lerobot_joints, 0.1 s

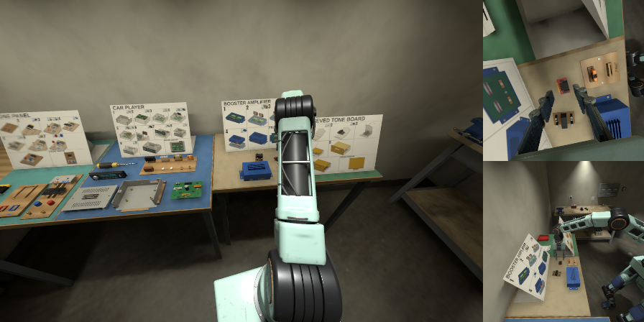R joints 18 58 -14 57 13 66 68, 627 -268 71, 0 0 -100, -99 15 0, 48. Torso joints 377. Base. Head -14 44. Camera 0 115 665, 70 -18 -69, -24 -97 0
{"j1.pos": 17.6, "j2.pos": 58.0, "j3.pos": -14.0, "j4.pos": 57.3, "j5.pos": 13.1, "j6.pos": 66.0, "j7.pos": 67.9, "grip.pos": 35, "t1.pos": 377.0, "forward.pos": 0.0, "left.pos": 0.0, "turn_left.pos": 0.0, "pan.pos": -14.1, "tilt.pos": 43.9}

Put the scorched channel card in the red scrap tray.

{"j1.pos": 17.6, "j2.pos": 59.2, "j3.pos": -14.0, "j4.pos": 57.0, "j5.pos": 13.3, "j6.pos": 65.1, "j7.pos": 68.4, "grip.pos": 35, "t1.pos": 376.9, "forward.pos": -0.2, "left.pos": 0.0, "turn_left.pos": 0.0, "pan.pos": -14.2, "tilt.pos": 43.8}
